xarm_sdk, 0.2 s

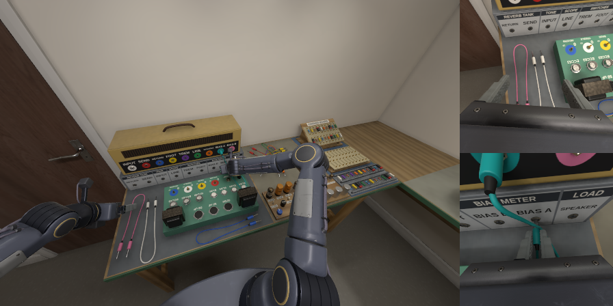R 661 -184 55, 68 1 -73, 2 -100 0, 13. L 446 287 205, 58 -15 -80, -24 -97 1, 95. Base. Head -16 41. Camera 49 -23 726, 73 -21 -65, -28 -96 0
right.set_servo_cartesian([660.7, -183.6, 54.7, 179.7, -42.9, 1.1])
right.set_gripper_position(97)
left.set_servo_cartesian([446.3, 287.3, 205.0, 179.6, -37.0, -13.4])
left.set_gripper_position(734)
base.move(0.0, 0.0, 0.0)
head.move(-16.2, 41.0)

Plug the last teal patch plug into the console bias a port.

right.set_servo_cartesian([682.5, -183.7, 50.6, 180.2, -43.6, 0.7])
right.set_gripper_position(1)
left.set_servo_cartesian([446.4, 287.3, 204.9, 179.6, -37.0, -13.3])
base.move(-0.1, 0.0, 0.0)
head.move(-16.0, 41.0)
